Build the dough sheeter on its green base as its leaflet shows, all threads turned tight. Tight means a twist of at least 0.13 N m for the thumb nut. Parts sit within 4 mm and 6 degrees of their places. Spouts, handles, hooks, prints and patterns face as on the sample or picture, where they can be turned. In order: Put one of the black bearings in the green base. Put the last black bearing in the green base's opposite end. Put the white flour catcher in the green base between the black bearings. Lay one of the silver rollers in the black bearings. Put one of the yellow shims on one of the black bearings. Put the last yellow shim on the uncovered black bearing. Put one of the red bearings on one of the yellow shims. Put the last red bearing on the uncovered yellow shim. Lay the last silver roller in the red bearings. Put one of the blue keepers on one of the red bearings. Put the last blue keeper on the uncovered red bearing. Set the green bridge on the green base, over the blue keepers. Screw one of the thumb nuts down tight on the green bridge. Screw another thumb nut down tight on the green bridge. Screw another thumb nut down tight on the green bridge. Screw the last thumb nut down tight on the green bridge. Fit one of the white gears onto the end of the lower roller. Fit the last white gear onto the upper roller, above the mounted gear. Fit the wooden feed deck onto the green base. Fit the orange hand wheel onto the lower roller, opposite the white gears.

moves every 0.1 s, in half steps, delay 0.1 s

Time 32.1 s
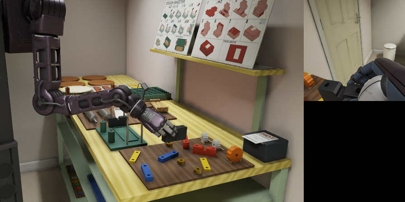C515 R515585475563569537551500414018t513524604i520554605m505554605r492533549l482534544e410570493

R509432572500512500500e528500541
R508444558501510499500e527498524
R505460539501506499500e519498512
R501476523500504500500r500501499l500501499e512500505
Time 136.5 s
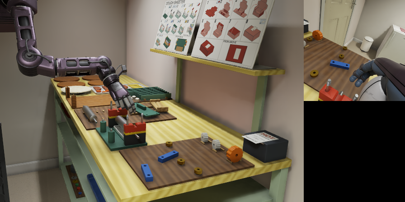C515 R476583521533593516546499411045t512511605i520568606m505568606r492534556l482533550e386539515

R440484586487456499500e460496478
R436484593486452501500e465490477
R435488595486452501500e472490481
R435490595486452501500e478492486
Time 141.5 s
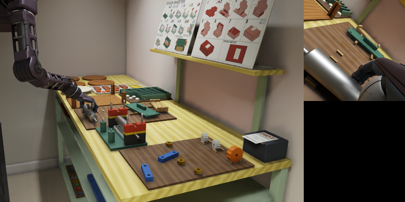C515 R420613603512599505590487541030t513517604i521559605m506560605r492533552l483533547e377548529

R532410464500500497500r499500498l500500498e538464445
R540410455501500496500e542456441
R542412449e543448439
R543414448503500497500r500501499l500501499e544440441
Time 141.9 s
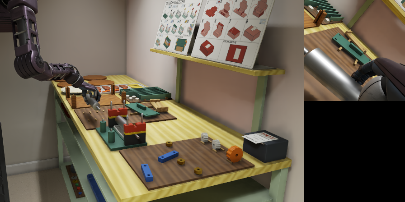C515 R426596596514599506590485541029t513517604i521559605m506560605r492533549l482533545e384541518

R549424442501502496500e542432441
R555440434501502496500e536426441
R564460428501500496500e526424446
R567478424502500494500r500501499l500501499e515430452
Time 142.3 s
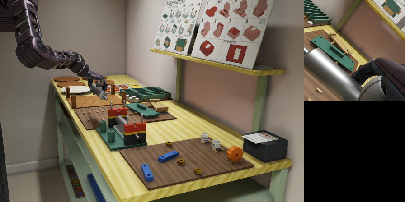C515 R437581583516598507590482540029t513517604i521559605m506560605r492534548l482534544e392528505

R569490419e507440461
R569498419501500496500e504448469
R569498419501500493500e504456477
R569498419501500493500e506462481
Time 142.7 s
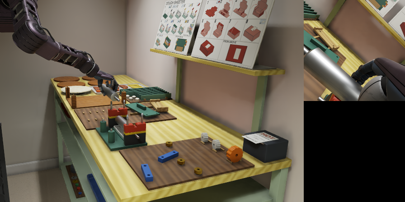C515 R452579566519598509589479541029t513517604i521559605m506560605r492535547l482535543e395514497

R567502421501500496500r500501499e509472490
R563512425501502496500e510486498
R547540443501502496500e505520512
R528566466e500550527
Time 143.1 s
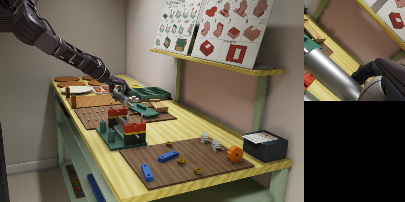C515 R467580549522597511588475540029t513517604i521559605m506559605r492536547l482535543e396508494

R512562487e496552529
R500542500499500499500e497538521
R496520504e501518511
Re503506505
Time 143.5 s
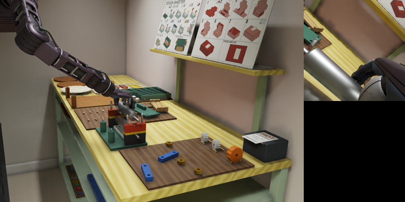C515 R472593544523597511588474540029t513517604i521559605m506559605r492536547l482535543e395518499

hold
hold
R500506500
R501514501499502499500
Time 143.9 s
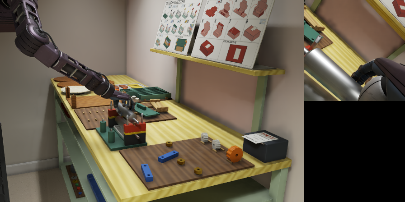C515 R471594544523597511588474540029t513517604i521559605m506559605r492536547l482535543e395519500

R500518503
R497516503
R496512502
R499508501
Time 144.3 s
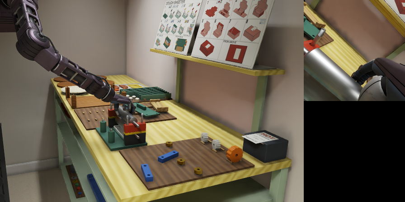C515 R472598544524597510588474539029t513517604i521559605m506559605r492536547l482535543e394522502

hold
R497498503
hold
hold
R499500501t502516496i499492498m499493497
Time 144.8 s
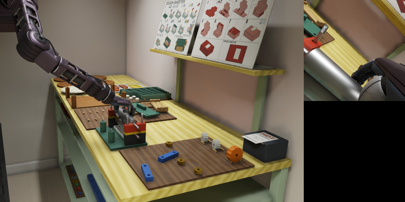C515 R472600544524597510588474539029t513517604i521559605m506559605r492536547l482535543e394524503

Rt501506499i500497499m500497499
Rt500499500i500501500m500501500
Rt500497500i500503500m500503500
Rt500495500i500505500m500505500
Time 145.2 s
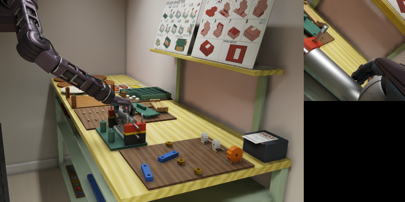C515 R472600544524597510588474539032t513515604i521560605m506561605r492536547l482535543e394524503

Rt500492500i499510500m500509500r500500503l500499503
Rt500495500i499507500m500507500r500499503
Rt500498500m500504500r500498506l501498505
R499496501r500499503l500500503
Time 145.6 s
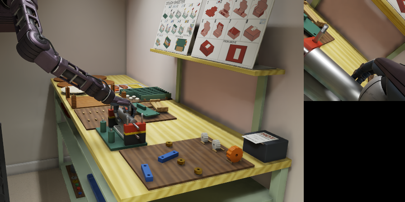C515 R472600544524597510588474539047t513509604i520569605m506569605r492535549l482534545e394524503

R499488501l500500502
R499476501r500500502l500500501
R500454503l500500501
R502434504497500500500l500500501
